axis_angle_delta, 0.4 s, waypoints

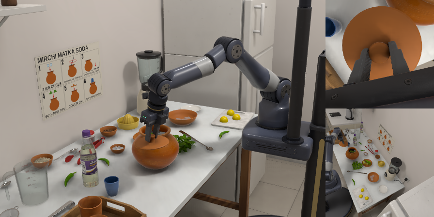R 399 542 211, 23 -5 -97, -21 -98 0, 31. Base. Camera -329 1737 817, 46 -82 -33, -87 -48 -3

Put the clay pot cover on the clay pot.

position: 4.7 -9.7 2.7; rotation: -0.07 -0.06 -1.00 34.2; gripper: 2.3
base: 0.0 0.0 0.0
